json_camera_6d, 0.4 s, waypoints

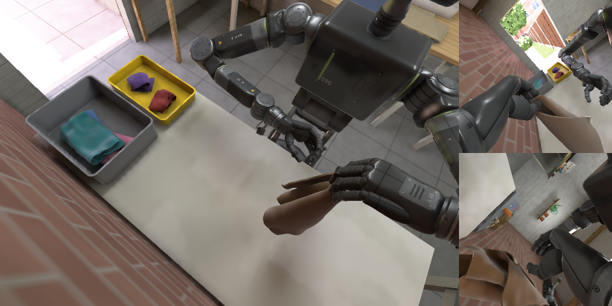R 232 15 675, 12 85 -52, 98 -2 19, 27, tips 15 26 124, 21 68 125, 4 67 125, -13 68 122, -27 71 110. L 213 57 411, -32 18 93, 68 72 10, 0, tips 16 -45 122, 23 -58 126, 3 -54 124, -12 -51 122, -27 -52 109. Base. Camera 892, 7 -42 -90
{"right": {"position": [0.232, 0.015, 0.675], "rotation": [-0.155, 0.534, 0.831, 0.981, -0.015, 0.193], "gripper": 0.027, "thumb": [0.015, 0.026, 0.124], "index": [0.021, 0.068, 0.125], "middle": [0.004, 0.067, 0.125], "ring": [-0.013, 0.068, 0.122], "little": [-0.027, 0.071, 0.110]}, "left": {"position": [0.213, 0.057, 0.411], "rotation": [0.654, -0.666, 0.359, 0.683, 0.724, 0.097], "gripper": 0.000, "thumb": [0.016, -0.045, 0.122], "index": [0.023, -0.058, 0.126], "middle": [0.003, -0.054, 0.124], "ring": [-0.012, -0.051, 0.122], "little": [-0.027, -0.052, 0.109]}, "base": [0.000, 0.000, 0.000]}

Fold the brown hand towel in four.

{"right": {"position": [0.235, 0.052, 0.646], "rotation": [-0.155, 0.534, 0.831, 0.981, -0.015, 0.193], "gripper": 0.020, "thumb": [0.015, 0.033, 0.123], "index": [0.021, 0.065, 0.124], "middle": [0.004, 0.065, 0.125], "ring": [-0.013, 0.067, 0.122], "little": [-0.027, 0.068, 0.110]}, "left": {"position": [0.213, 0.058, 0.411], "rotation": [0.655, -0.665, 0.359, 0.683, 0.724, 0.097], "gripper": 0.000, "thumb": [0.019, -0.070, 0.108], "index": [0.020, -0.038, 0.117], "middle": [0.004, -0.048, 0.121], "ring": [-0.012, -0.052, 0.122], "little": [-0.028, -0.053, 0.109]}, "base": [0.000, 0.000, 0.000]}
